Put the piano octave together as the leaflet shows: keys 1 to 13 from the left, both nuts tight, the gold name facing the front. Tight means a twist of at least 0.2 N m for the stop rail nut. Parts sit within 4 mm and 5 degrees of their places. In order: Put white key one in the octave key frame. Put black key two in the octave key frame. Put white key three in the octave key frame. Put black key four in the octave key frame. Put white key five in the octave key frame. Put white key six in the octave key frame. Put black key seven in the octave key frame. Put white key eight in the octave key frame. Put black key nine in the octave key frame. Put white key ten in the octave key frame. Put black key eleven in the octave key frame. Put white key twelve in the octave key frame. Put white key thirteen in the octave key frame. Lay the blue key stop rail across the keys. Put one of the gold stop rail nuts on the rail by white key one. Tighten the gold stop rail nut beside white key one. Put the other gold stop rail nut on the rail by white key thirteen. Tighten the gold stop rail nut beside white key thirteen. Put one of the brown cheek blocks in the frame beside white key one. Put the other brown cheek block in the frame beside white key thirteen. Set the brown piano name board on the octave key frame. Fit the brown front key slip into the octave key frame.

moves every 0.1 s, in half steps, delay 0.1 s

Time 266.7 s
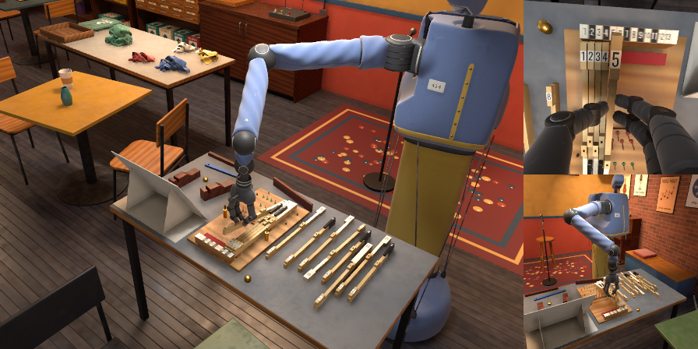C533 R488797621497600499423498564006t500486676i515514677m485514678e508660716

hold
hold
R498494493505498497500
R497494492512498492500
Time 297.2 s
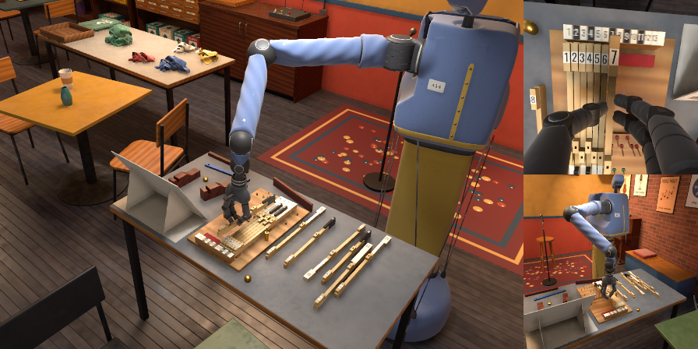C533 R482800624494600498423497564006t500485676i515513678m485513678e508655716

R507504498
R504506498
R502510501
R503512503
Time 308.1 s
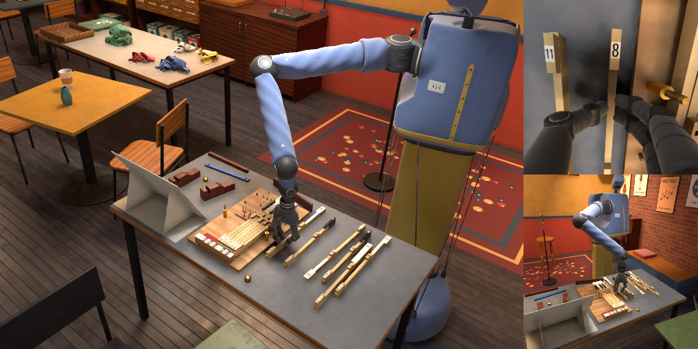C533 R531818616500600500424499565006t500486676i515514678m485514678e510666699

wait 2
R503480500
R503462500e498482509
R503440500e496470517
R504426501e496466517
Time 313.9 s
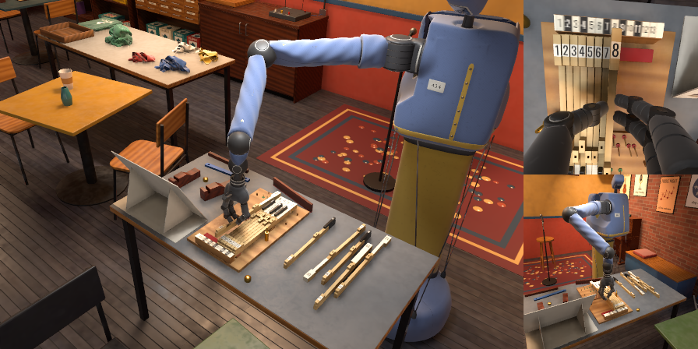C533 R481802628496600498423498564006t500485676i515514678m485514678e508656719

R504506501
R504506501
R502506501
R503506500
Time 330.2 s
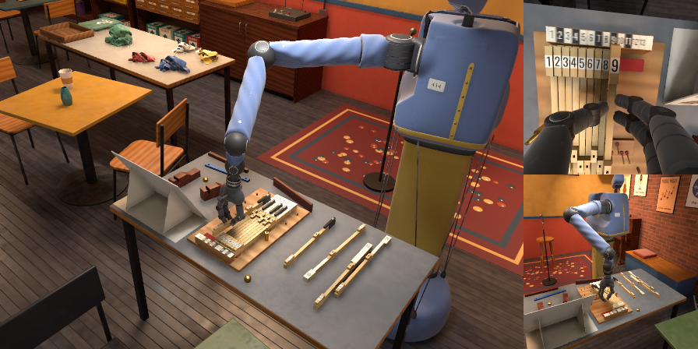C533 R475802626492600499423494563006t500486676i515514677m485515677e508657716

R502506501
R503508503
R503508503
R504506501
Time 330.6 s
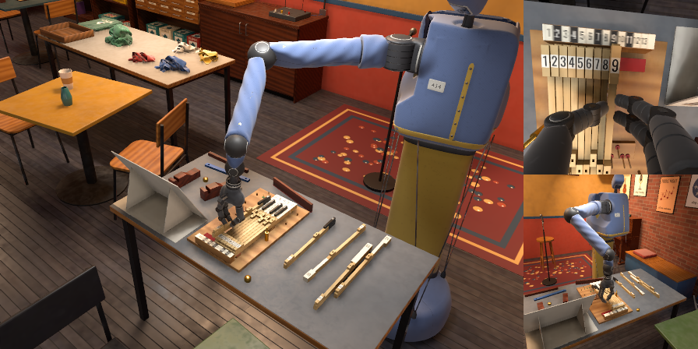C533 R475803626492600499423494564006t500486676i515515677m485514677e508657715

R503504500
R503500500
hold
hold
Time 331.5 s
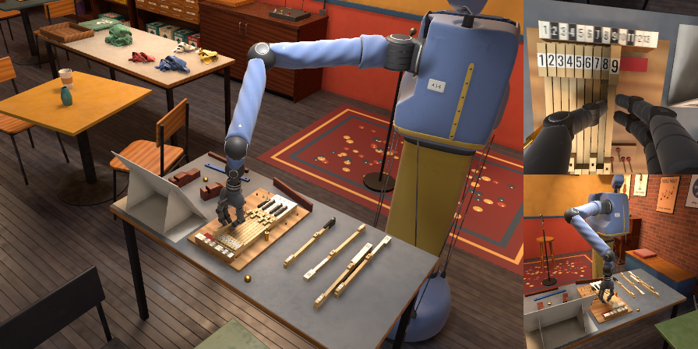C533 R475806626492600499423494564010t500484676i515516678m485516678e508658714

Rt500497500i500503500m500503500
Rt500497500
Rt500497500i500502500m500502500
hold
Rm500501500
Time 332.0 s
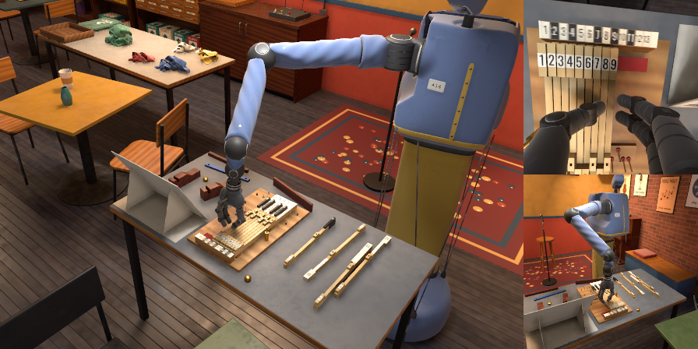C533 R475806626492600499423494563018t500479676i515519678m485519678e508658714

Ri500501500
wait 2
R504482501t500498500i500501500m500502500
R504462501
R509434502500506500500t500499500
R520420501500514500500
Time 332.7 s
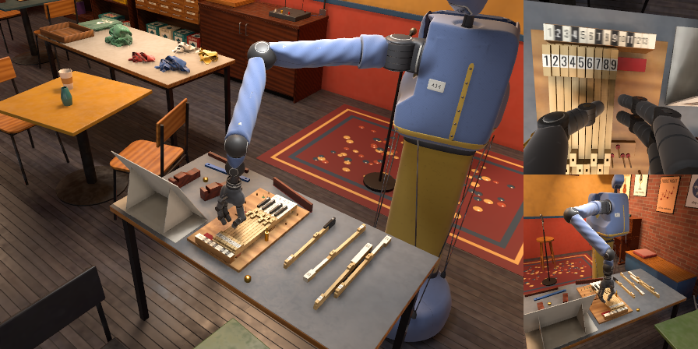C533 R475803626492600498423495563021t500478676i515521678m485521678e508657716

R543434500501530498500
R567460500501546498500
R588486497501560498500e499500489
R597504495501568498500
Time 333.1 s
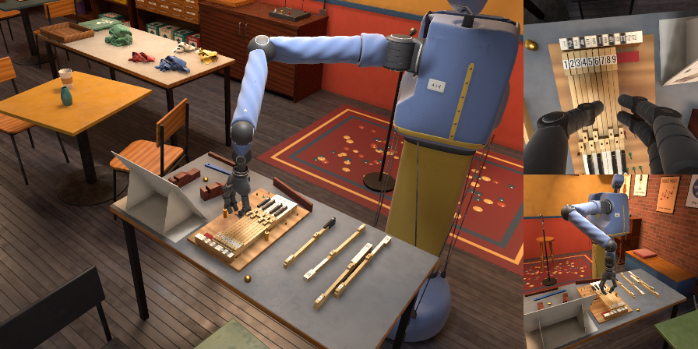C533 R484789626492600500439495579022t500477676i515521678m485522678e508653721

R602510496500572497500
R601512500500572497500
R599510499500572497500
R601510500500572497500e501516474
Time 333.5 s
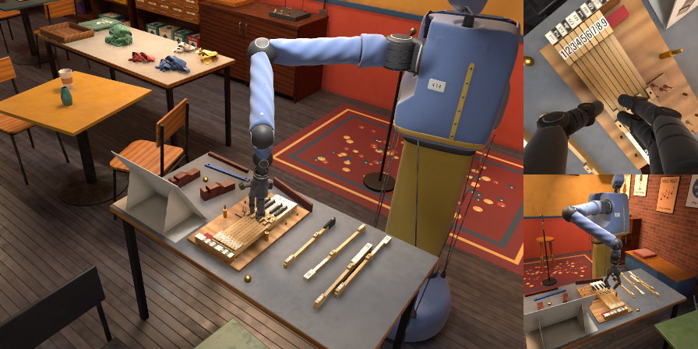C533 R505791625494600503488496599022t500477676i515521678m485522678e508655718

R600510497498572499500e501514477
R600510497498572499500e501520480
R599510499497572497500e502520483
R599510499497572497500
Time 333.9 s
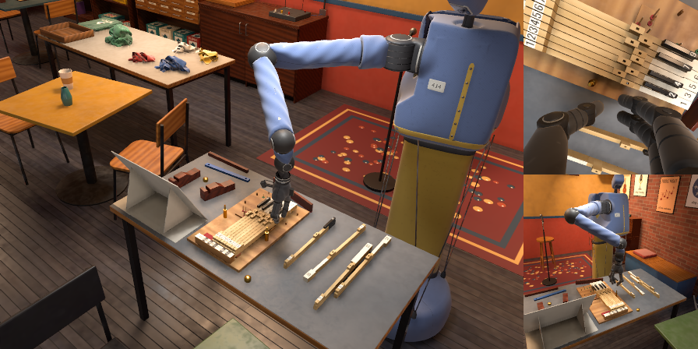C533 R527794624496600505542497591022t500477676i515521678m485522678e508659713

R602510498498572499500
R600510497498570499500
R599510499498572499500e505524470
R599510499498572499500e505520467
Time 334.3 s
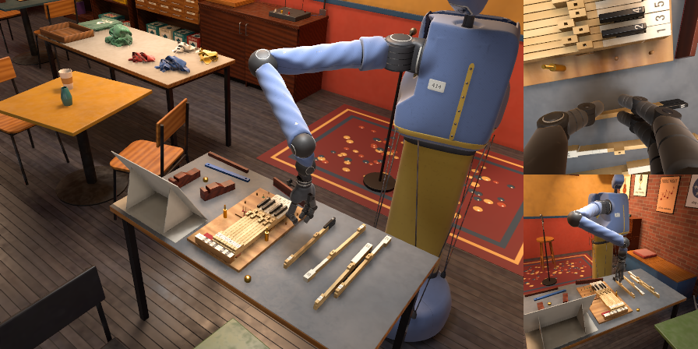C533 R549797623499600503583499555022t500477676i515521678m485522678e509664708

R599510499497572500500
R596508499497568500500
R596510499497568500500
R595510498500568500500e513530448
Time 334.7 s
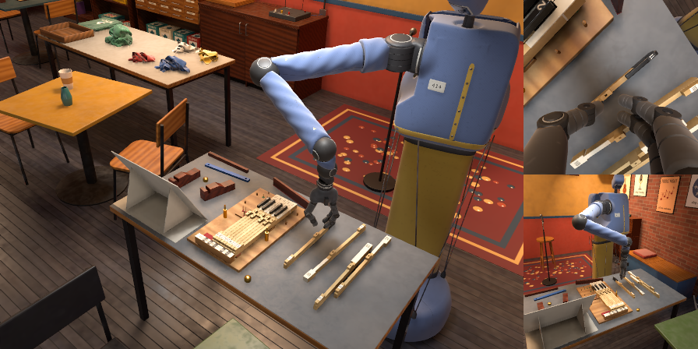C533 R571800623500600502600500504022t500477676i515521678m485522678e511669698

R596510499500568500500e517528441
R592508498499566502500
R587508501499560502500
R567506500500546500500
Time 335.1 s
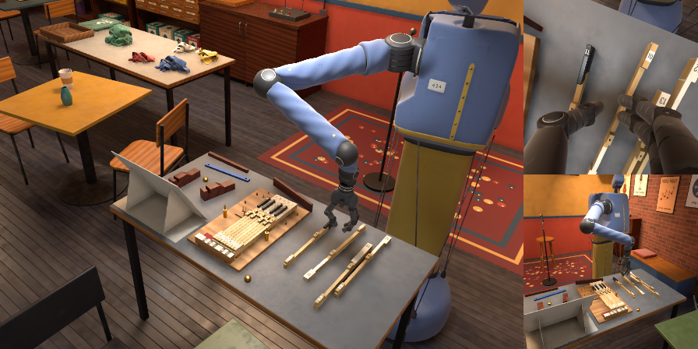C533 R591802622500600501589501454022t500477676i515521678m485522678e515676684

R543502500500530500500
R521500500500516500500
R509498502
R504498501
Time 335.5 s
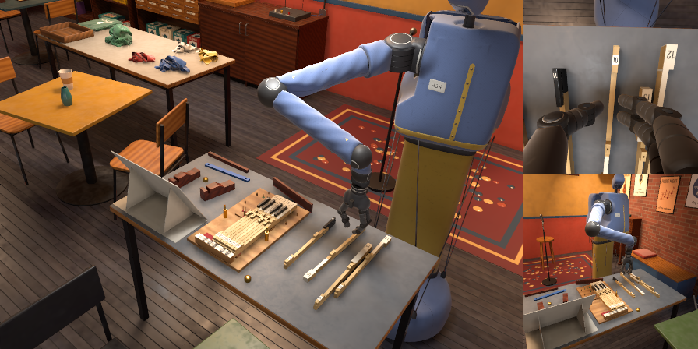C533 R601804622499600501574501433022t500477676i515521678m485522678e518681676

hold
hold
hold
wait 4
R502506501498502499500
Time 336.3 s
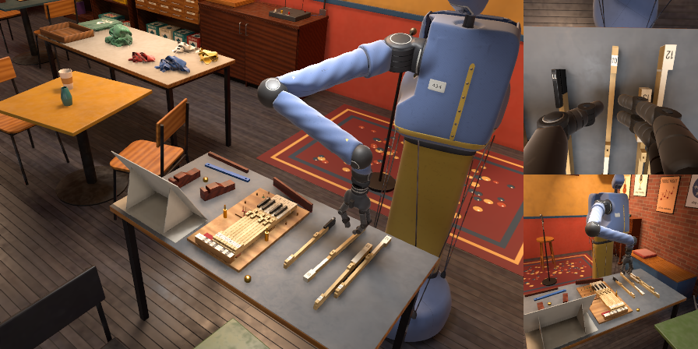C533 R601804622500600501574501433022t500477676i515521678m485522678e518681676

R503516503
R504528501
R504538501499502502500e503518503
R503542500
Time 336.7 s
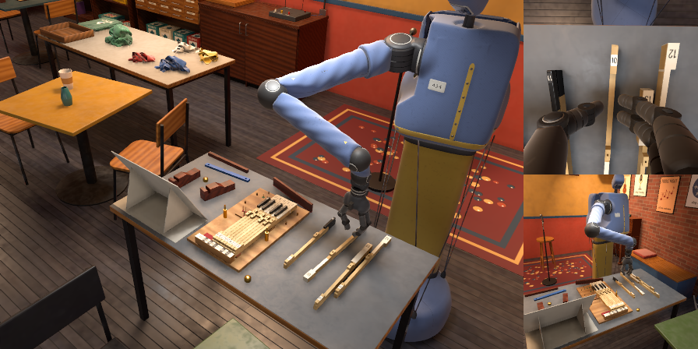C533 R601808622500600500574500432022t500477676i515521678m485522678e518683677

R503540500
R503530503
R502518501
R503508503
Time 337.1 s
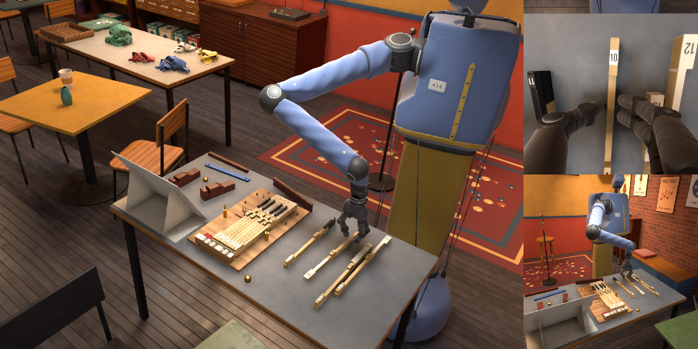C533 R601817621500600500573500432022t500477676i515521678m485522678e520688677

hold
hold
Rt500504500i500497500m500496500
Rt500505500i500496500
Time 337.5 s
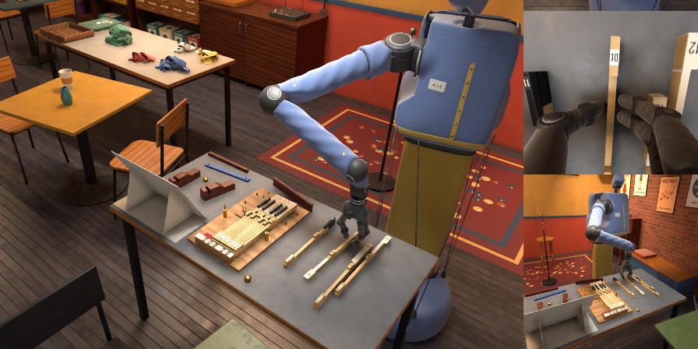C533 R601818622500600500573500432022t500477676i515521678m485522678e520689677

Ri500496500m500496500
Rt500505500i500496500m500495500
Rt500505500i500496500
Rt500505500i500496500m500495500
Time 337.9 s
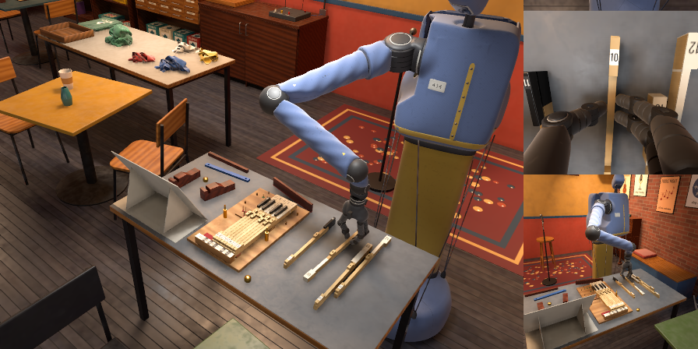C533 R601818622500600500573500432011t500483677i515516678m485517678e520689677

Rt500504499i500497499m500497499
Rt500512494i500491496m500490496
Rt500520490i500484493m500484493
Rt500522488i500483492m500482492
Rt500522489i500482493m500481492
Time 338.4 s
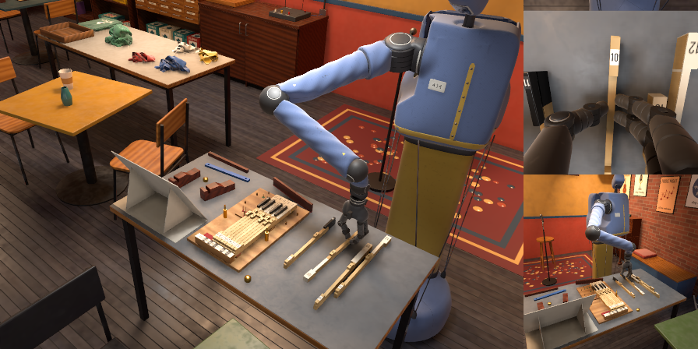C533 R601818622500600500573500432007t500486676i515515678m485515678e520689677

hold
hold
R502482501i500482492
R502464501
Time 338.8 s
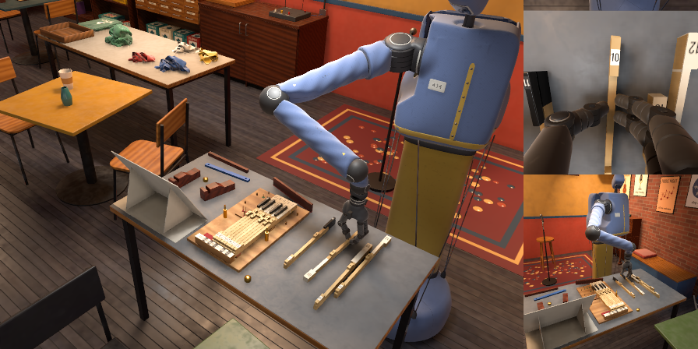C533 R601818622500600500573500432006t500486676i515515678m485515678e520689677

R503442500
R503426500e487454502
R503436500
R503456500
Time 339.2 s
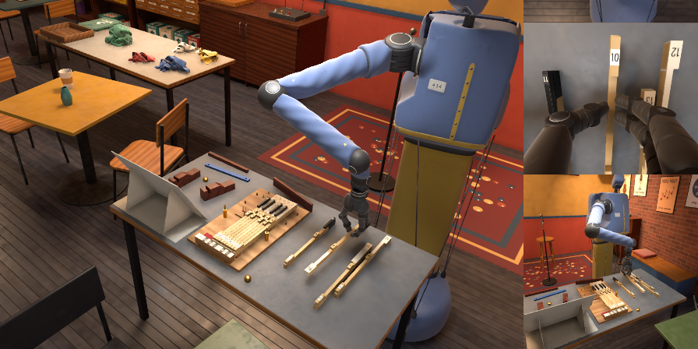C533 R601807622500600499573499432006t500486676i515514677m485515678e518682677

R502478501
R503490500
hold
hold
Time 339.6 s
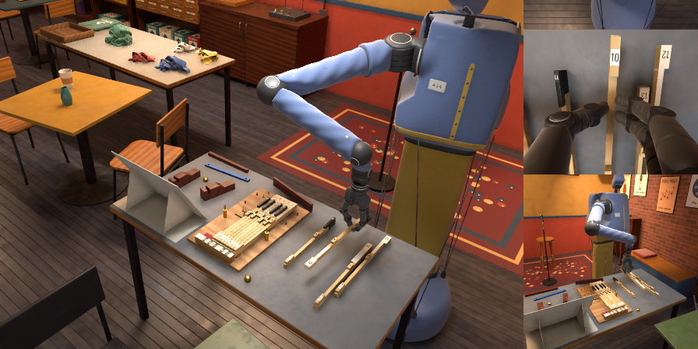C533 R601801622500600499573500432006t500486676i515514677m485515678e517679677

hold
hold
R503498503
hold
hold
R503498500
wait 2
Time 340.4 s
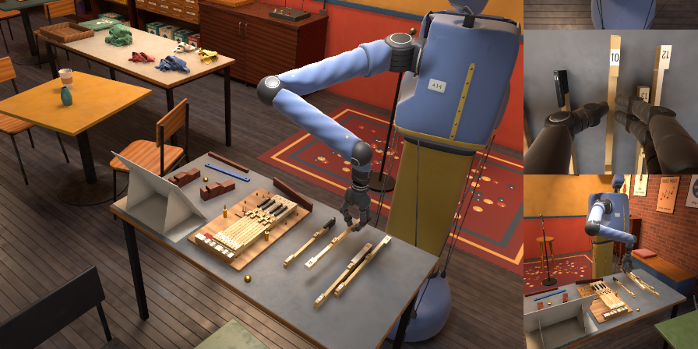C533 R601801622500600500573500432006t500486676i515514677m485515678e518679677

R492496501500492500500
R476494503500482500500
R455492506500466500500
R435490505498452499500
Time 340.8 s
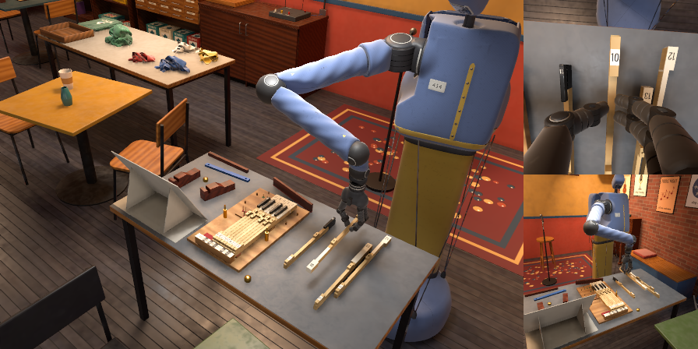C533 R599801622500600500577500437006t500486676i515514677m485515678e517678679

R419488504498442499500e475466574
R410486506500434500500
R408484505500432500500
R407486507500432500500
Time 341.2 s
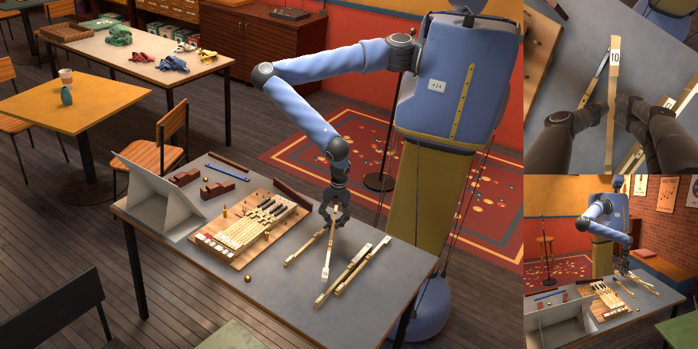C533 R579799623501600500598499482006t500486676i515514677m485515678e512672694

R407486507500430500500
R408486505500430500500e491474553
R405484505500430500500e495474543
R404484507502430501500e493474544
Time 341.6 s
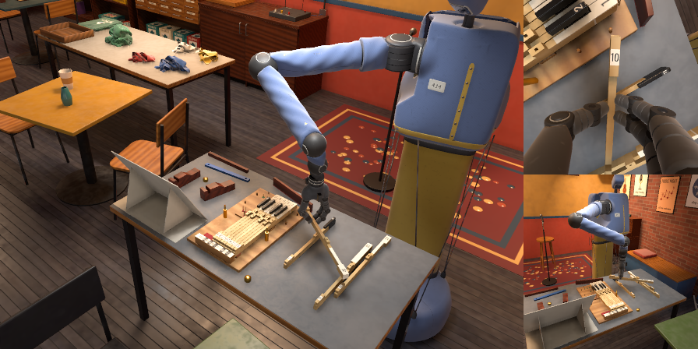C533 R557796625502600502594498534006t500486676i515514677m485515678e509666707

R404484507500428503500e496478539
R404486507502428501500
R404486507502428501500
R403484505502428501500
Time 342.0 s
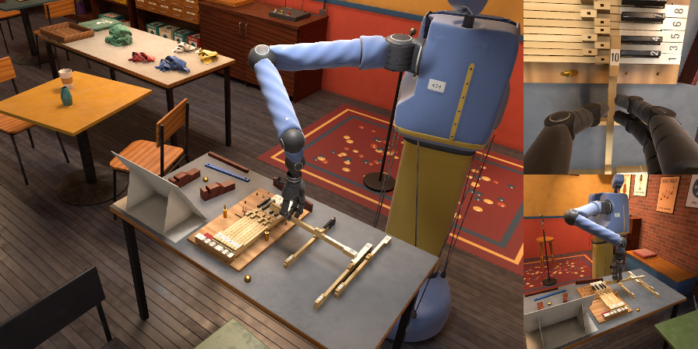C533 R535794626501600504562497579006t500486676i515514677m485515678e508661715

R403484505500428503500
R404484507500428503500e499482513
R403486508502428501500
R403484505502428501500
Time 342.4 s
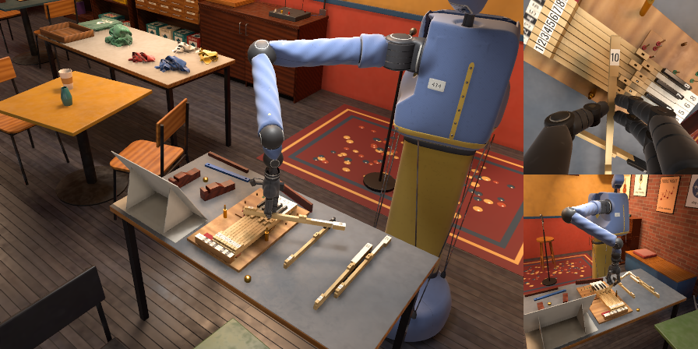C533 R513791628498600504511496599006t500486676i515514677m485515678e508657720

R406486508500428503500
R404484507500428503500
R404484507500428503500
R410486506500432503500e500486497
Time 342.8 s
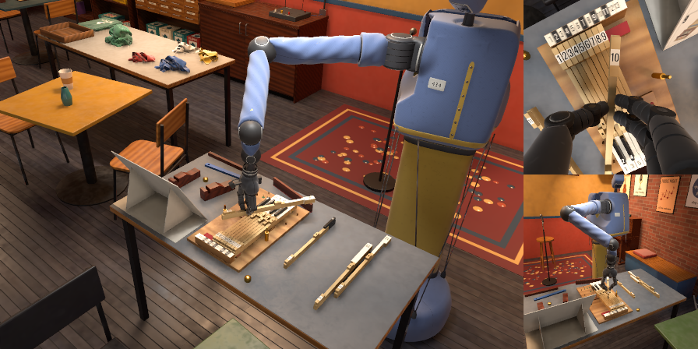C533 R490789629495600503457495590006t500486676i515514677m485515678e508654723

R424500508500442503500
R446522504500458503500
R472538502500476503500
R492538501499488502500t500521490m500480491
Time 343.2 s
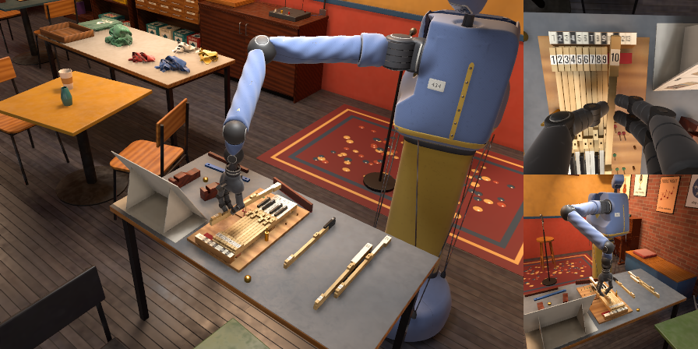C533 R475792631494600501426495567006t500486676i515514677m485515678e508653722

R502528501
R503512503
hold
hold
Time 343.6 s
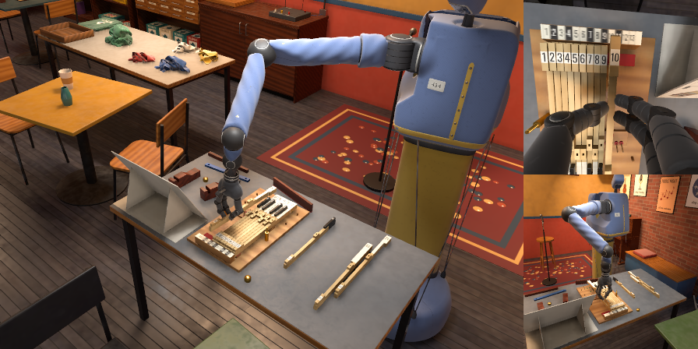C533 R474797631493600500424495565006t500486676i515514677m485515678e508656720

hold
R503496500501500498500
hold
hold
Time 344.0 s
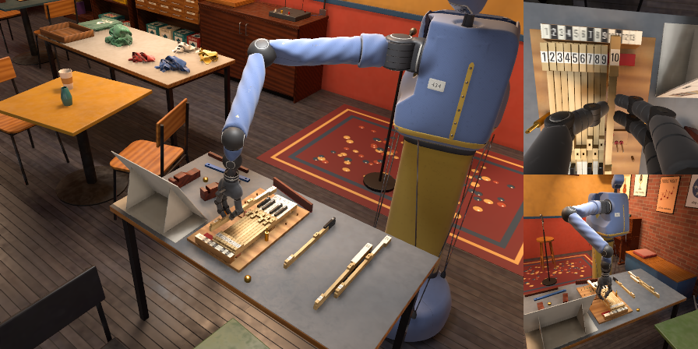C533 R474797630494600501424495565006t500486676i515514677m485515678e508656720

hold
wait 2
R503494503
hold
hold
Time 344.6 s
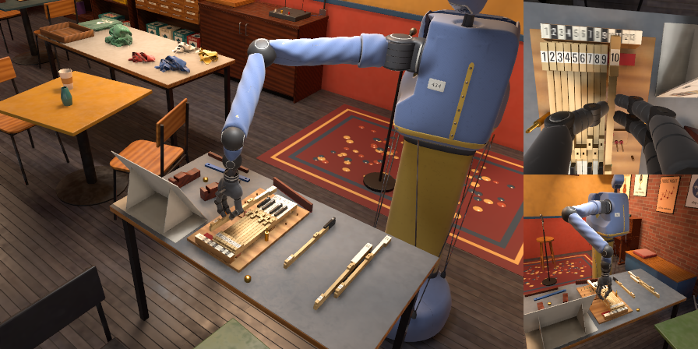C533 R474797631494600501424495565006t500486676i515514677m485515678e508656720

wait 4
R502502501502500501500
R502508501
R502512501
R503510500
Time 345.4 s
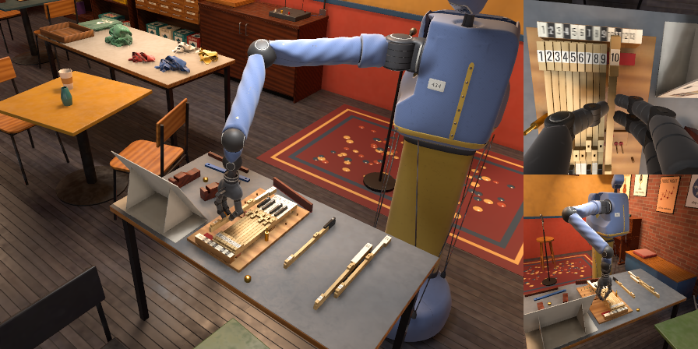C533 R474799631493600501424494565006t500486676i515514677m485515678e508656719

R506506500
R507502498
R506502500
R502504501500502500500
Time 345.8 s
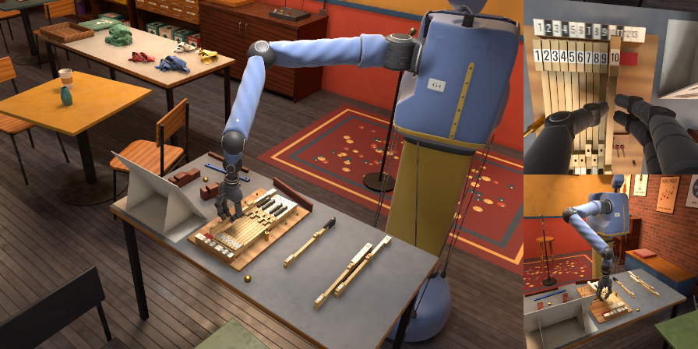C533 R474801630493600501424494565006t500486676i515514677m485515678e508657718

R502506501
R503506500
R503506500
R504506501
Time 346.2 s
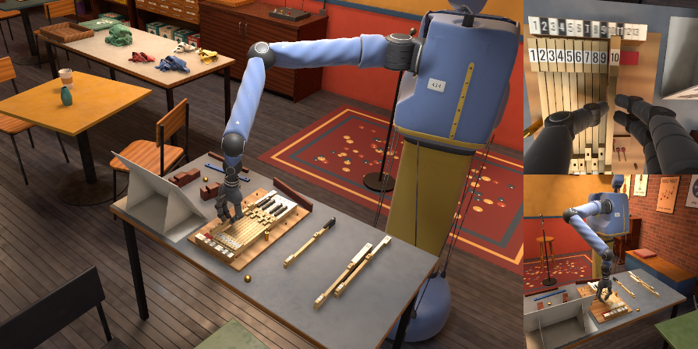C533 R474803630493600501425494565006t500486676i515514677m485515678e508658717

R504504501
R503504500500498500500
hold
hold
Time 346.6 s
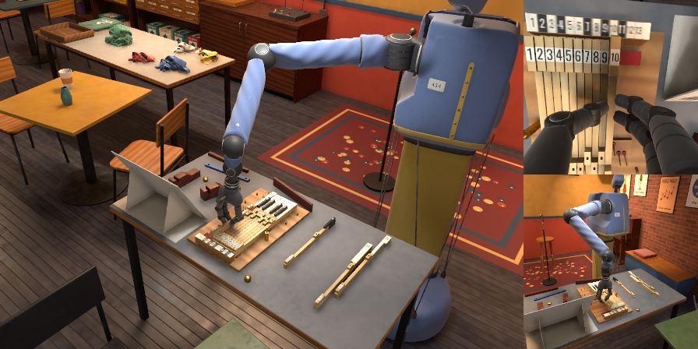C533 R474805630493600501424494565006t500486676i515514677m485515678e508659716

hold
R503496503t500511496i500491497m500489496
Rt500499500i500499500m500499500
Rt500499500i500501500m500501500
Rt500498500i500503500m500503500
